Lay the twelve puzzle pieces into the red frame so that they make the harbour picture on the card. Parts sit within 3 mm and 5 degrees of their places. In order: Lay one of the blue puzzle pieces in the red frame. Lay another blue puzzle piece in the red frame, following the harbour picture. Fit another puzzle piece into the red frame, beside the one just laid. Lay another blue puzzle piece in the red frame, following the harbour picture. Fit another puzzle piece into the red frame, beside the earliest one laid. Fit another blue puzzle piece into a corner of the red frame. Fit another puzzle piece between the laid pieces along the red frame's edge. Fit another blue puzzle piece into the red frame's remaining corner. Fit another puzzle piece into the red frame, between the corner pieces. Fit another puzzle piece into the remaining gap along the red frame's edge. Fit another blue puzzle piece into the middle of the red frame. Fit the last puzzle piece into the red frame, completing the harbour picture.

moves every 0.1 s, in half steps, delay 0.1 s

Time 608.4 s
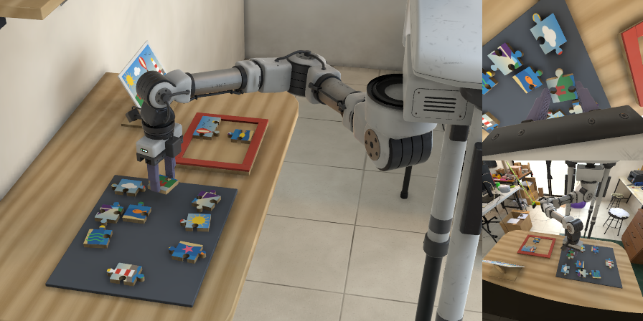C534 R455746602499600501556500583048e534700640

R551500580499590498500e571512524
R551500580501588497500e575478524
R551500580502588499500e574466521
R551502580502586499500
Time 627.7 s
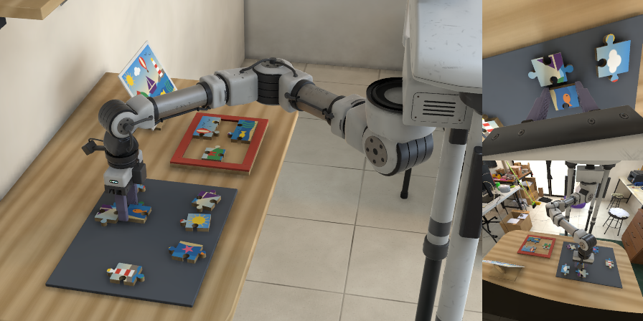C534 R435754587499600501524499597048e516698628

R550460545500482500500
R571472562498456501500
R583486569497430499500
R586494575499418498500
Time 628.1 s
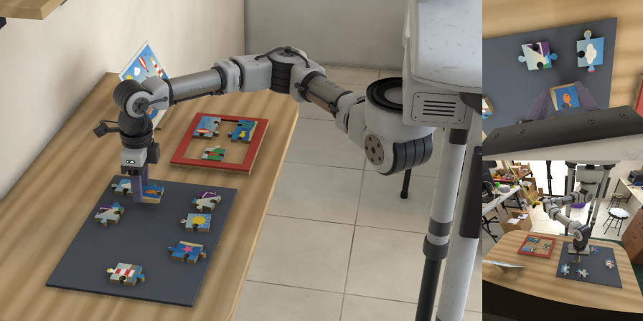C534 R444746595498600501507499600048e526694635

R586498574500416500500
R588500574500414500500e598514535
R588502574499414498500
R585502573501414497500
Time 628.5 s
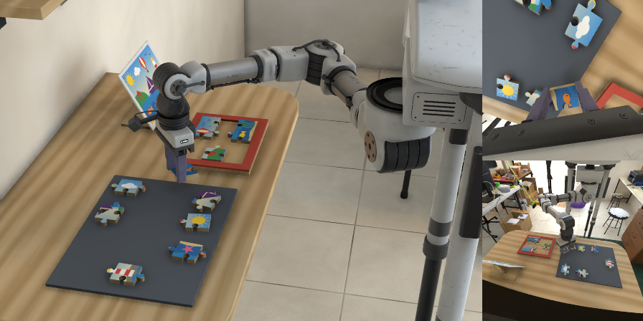C534 R463746610499600500448500586048e547696645

R585500573502414499500
R582502570502422499500
R575506564500436500500
R557508551500460500500
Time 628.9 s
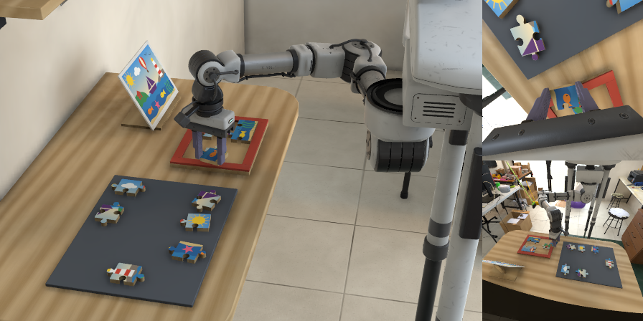C534 R481746626500600500409500540048e568697648

R541508536502482499500
R526510523501494497500
R516512515
R507512506
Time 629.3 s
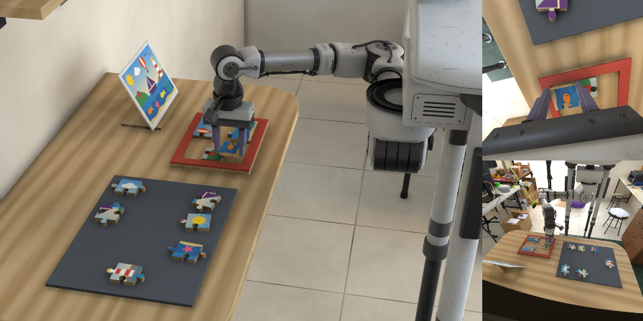C534 R491748634501600500403501522048e580698648

R503510501
R500506500
hold
hold
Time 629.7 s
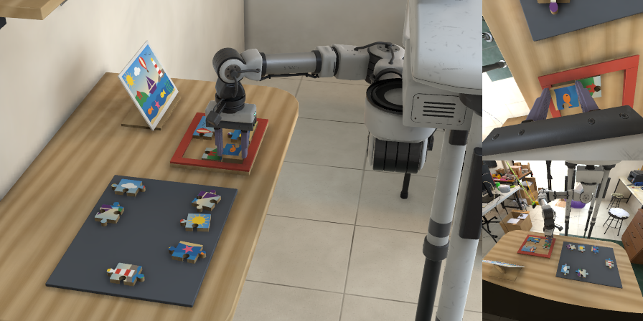C534 R492750635501600500403501522048e581699648

R500500500
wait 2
R498504501499500503500
R496506502
R498506501
R500506500
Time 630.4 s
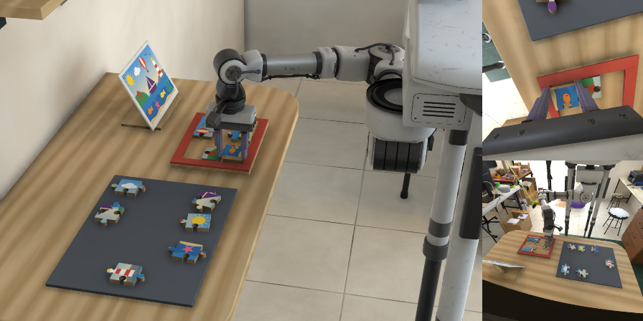C534 R492751635500600500403500522048e581700648

R500508500
R500508500
R499510498
R499510498
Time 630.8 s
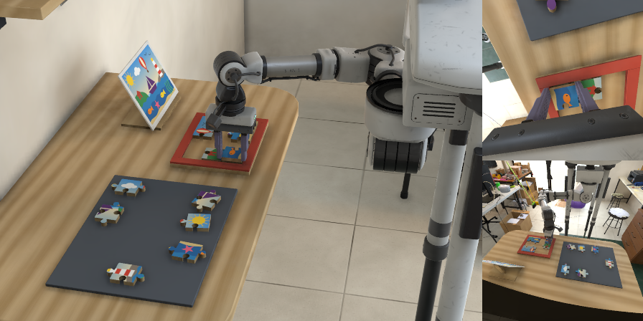C534 R492752635500600500403500522048e581701648

hold
R500502500
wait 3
R500500500500500500510
R500500500500500500507
hold
hold
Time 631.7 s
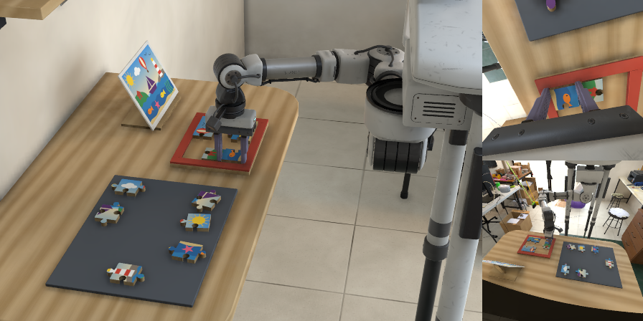C534 R492754635500600500403500522048e581701648

hold
hold
hold
hold
R502482499
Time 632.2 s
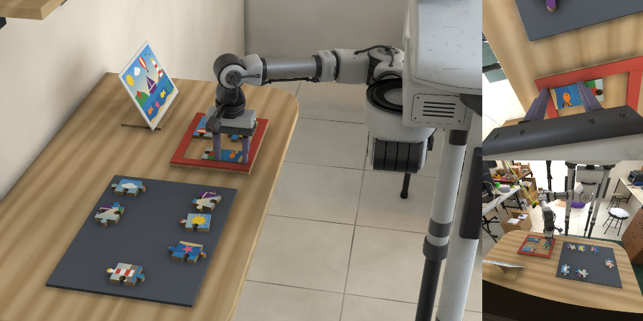C534 R492754635500600500403500522055e581701648

R498466492500498500500
R489464459500490500500
R480474421500478500504e464492504
R473486396500456500500e446498503
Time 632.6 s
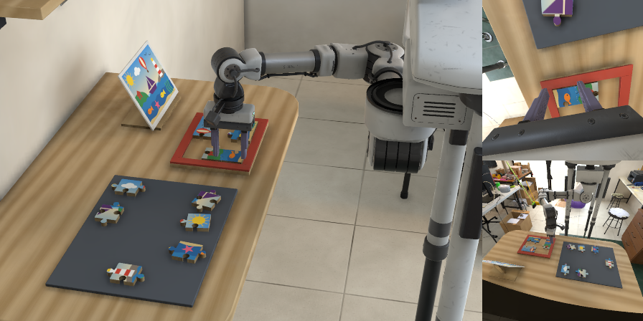C534 R490748629500600500402500517055e579698648

R470494384500436500500e428498501
R469498378500426500500e416498495
R468500376500424500500e411502493
R469498378501424502500e405498487
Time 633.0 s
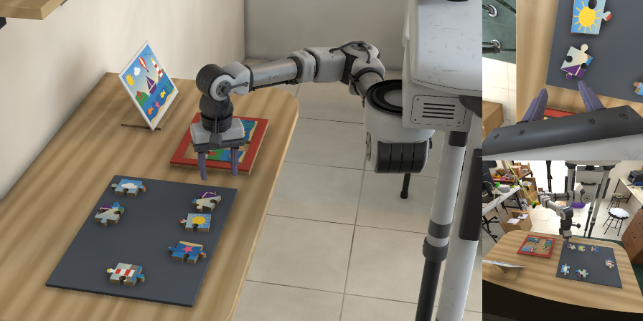C534 R483746604500600500404500471059e565698648

R471504377500424500500
R467498378498424501500
R469500378498424501500
R471502383498430501500
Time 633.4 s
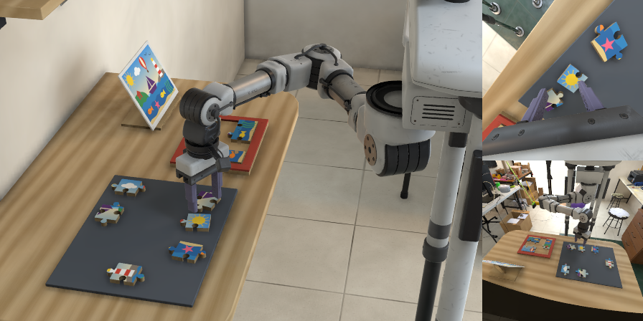C534 R477746578500600500435500424059e543697643

R474504393500440500500
R477504414500460500500
R483504435500478500500
R489504459
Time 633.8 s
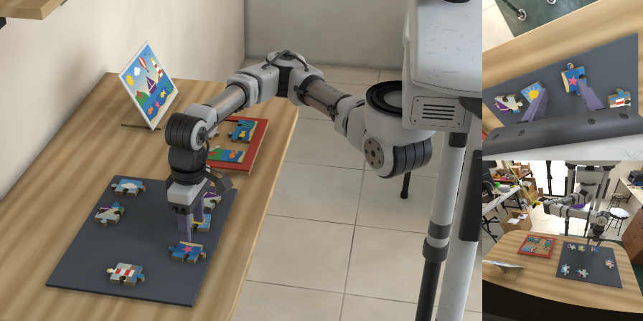C534 R471747557500600501468501405059e522696633

R493506475
R497508488
R498510496498500501500
R500506500
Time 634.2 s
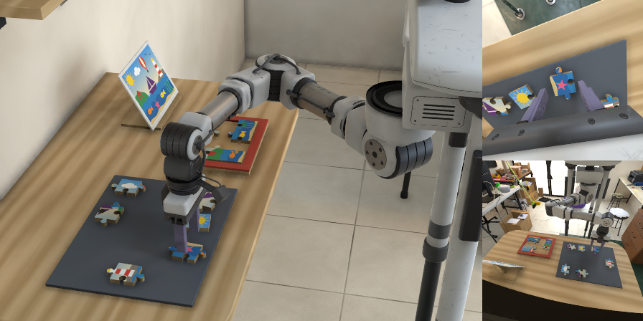C534 R470748552500600501470501405059e517697629

R500502500
hold
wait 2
R500512500502500499500
R500522500
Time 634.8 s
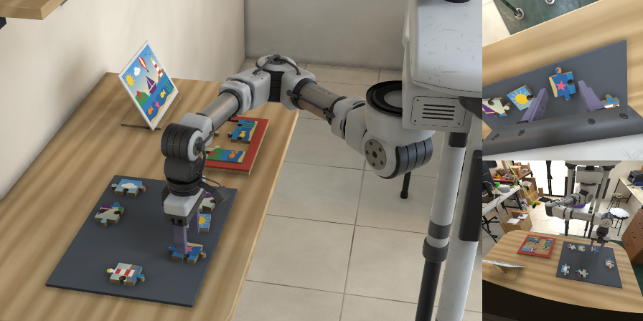C534 R470749552500600500470500405059e517697629

R500526500502502499500
R500524500
R500518500500500500500
R500512500
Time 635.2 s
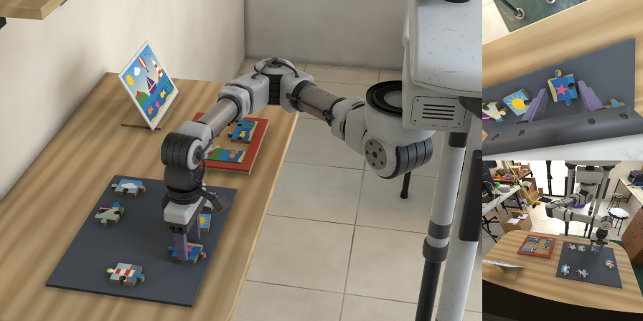C534 R470754552500600501469501405059e516699629

hold
R500502500
R500500500500500500460
R500500500500500500460
R500500500500500500460
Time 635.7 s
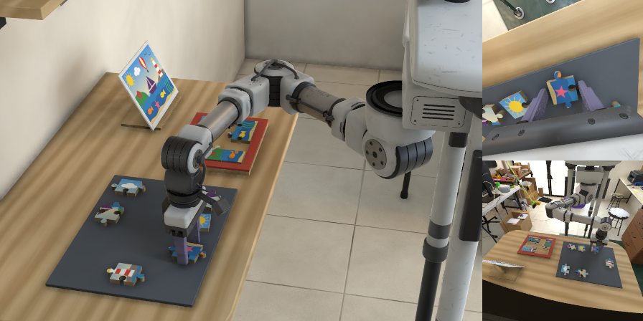C534 R470756552500600501469501405059e517700629

hold
R500500500500500500460
R500500500500500500490
R500500500500500500490
R500500500500500500490
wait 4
R501482502
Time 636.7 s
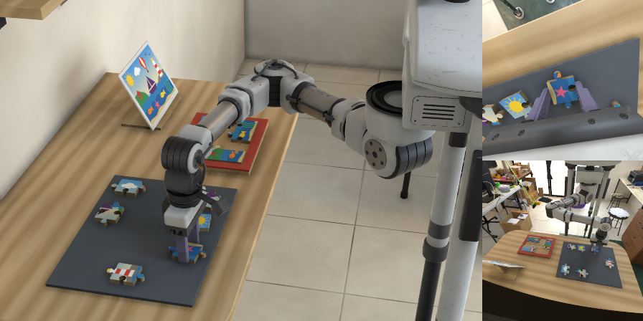C534 R470756552500600501469501405048e517700629

R502464508
R510458540500506500500
R519462577500514500500
R528474606500534500500
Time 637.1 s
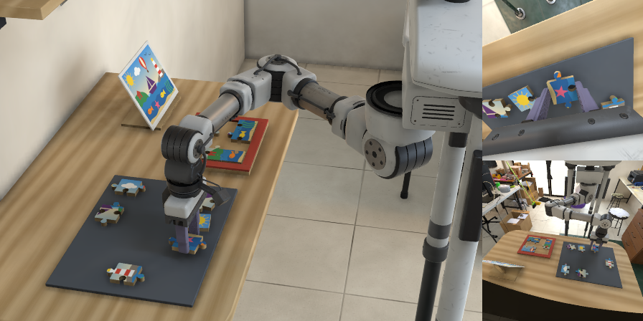C534 R471750555500600501468501405048e519697631

R532488620500552500500
R533496626500562500500
R531498627500566500500e614504539
R531500627502566499500e607508529
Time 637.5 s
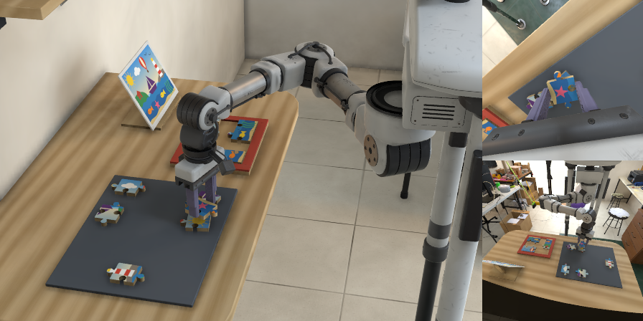C534 R477746580500600500438500421048e542695643

R531500627502566499500
R531500627502566499500
R533502626500566500500
R533502626500566500500
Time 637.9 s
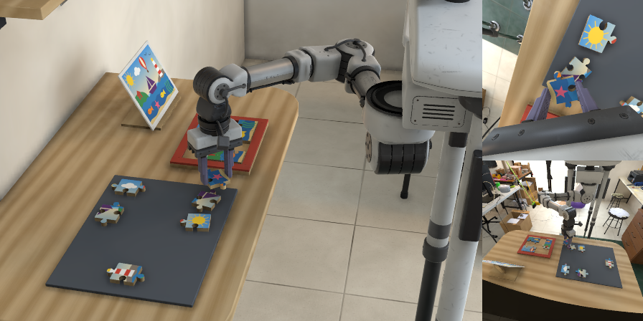C534 R484746607500600501408501460048e564696648

R532502624500566500500
R530502621502560499500
R528502615502550499500
R523506595502532499500
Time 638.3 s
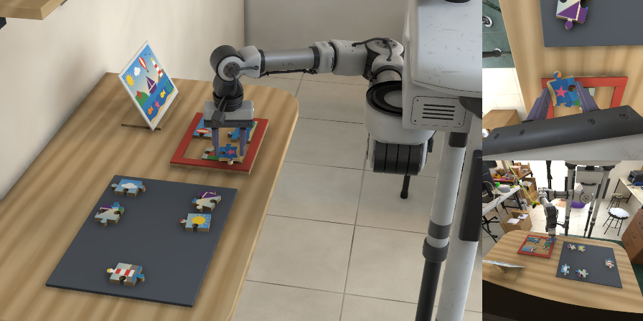C534 R491746634500600500400500507048e580696648

R517508569500516500500e519510498
R510512544
R506514526
R503512512
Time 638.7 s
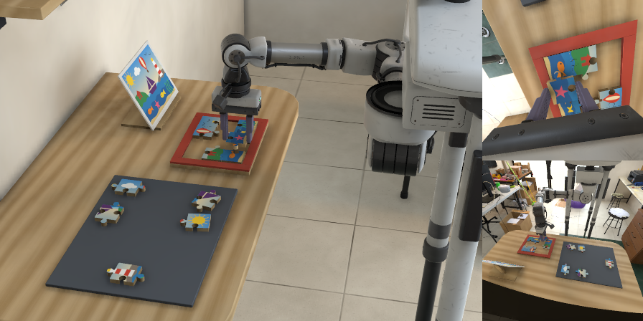C534 R495748650501600500403501522048e585698647

R502510504
hold
hold
hold
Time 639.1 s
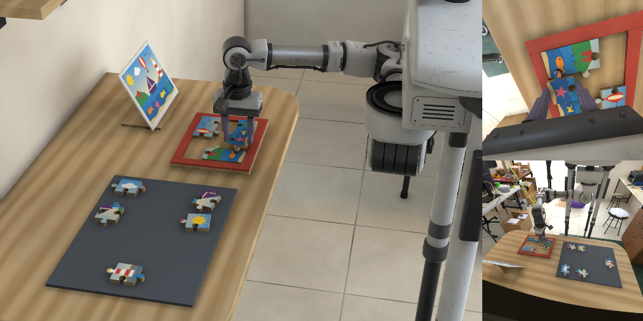C534 R496750651501600500402501522048e586699647

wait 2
R497504499
R496506500
R496508500
R498506501
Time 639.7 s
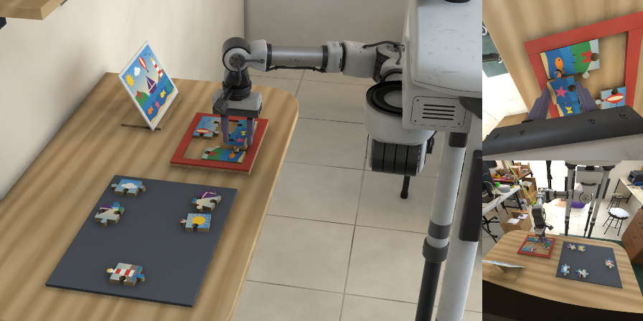C534 R495751651501600500402501522048e585699647

R500506500
R502508499
R502510499
R500510500
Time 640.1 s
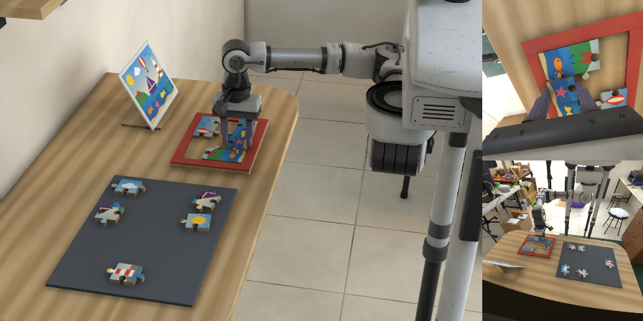C534 R495752651501600500402500522048e585700647

R500508500
R500508500
hold
hold
